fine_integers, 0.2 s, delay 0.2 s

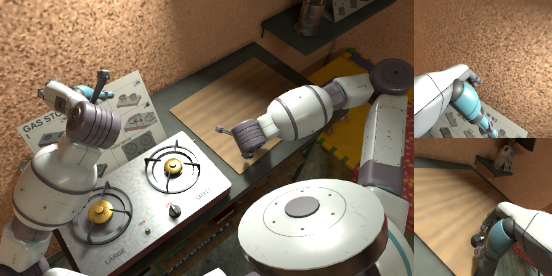R 573 -199 51, 0 0 -100, 50 -86 0, 48, tips 22 24 153, 29 92 155, 6 92 154. L 737 280 412, 70 -38 -61, -55 -83 -11, 119, tips 21 13 152, 30 -130 154, 6 -130 154. Camera 64 254 1013, 52 -27 -81, -44 -90 2
57323,-19898,5094,30315,8202,25,4846,2151,2357,15315,2947,9239,15482,614,9247,15440,73749,27999,41195,25538,-8456,13000,11900,2136,1350,15194,2993,-12958,15361,578,-13009,15449

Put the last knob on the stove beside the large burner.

58000,-19495,2810,30312,8203,36,3532,2157,2927,15314,2945,8281,15482,616,8465,15440,73755,28008,41197,25532,-8457,13001,11900,2134,1348,15194,2993,-12955,15362,578,-13005,15449
